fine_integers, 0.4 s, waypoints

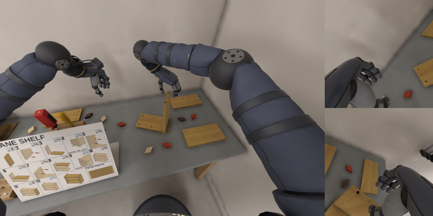R 588 -31 303, 0 0 -100, -13 -99 0, 42, tips 15 19 124, 21 75 125, 4 76 125, -12 76 122, -28 78 109. L 550 267 343, 0 0 -100, -100 10 0, 42, tips 15 -18 124, 21 -75 125, 4 -75 125, -13 -75 122, -28 -77 109. Base. Head 0 47. Camera 130 0 672, 68 0 -73, 0 -100 0
58806,-3125,30314,-31312,2115,-25,4183,1455,1857,12420,2097,7524,12494,383,7556,12545,-1220,7569,12170,-2774,7803,10904,55010,26662,34265,-21113,23259,-24,4215,1532,-1801,12415,2097,-7538,12513,386,-7495,12525,-1270,-7530,12193,-2777,-7715,10946,0,0,0,-4,8210

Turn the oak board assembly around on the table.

58568,-2528,30047,-31193,3466,-19,4173,1484,1859,12385,2095,7543,12496,385,7529,12475,-1223,7536,12166,-2768,7788,10905,55005,26632,34303,-21033,23309,-64,4204,1584,-1719,12379,2100,-7540,12511,390,-7483,12520,-1274,-7543,12196,-2783,-7727,10946,-1,0,0,-11,8213
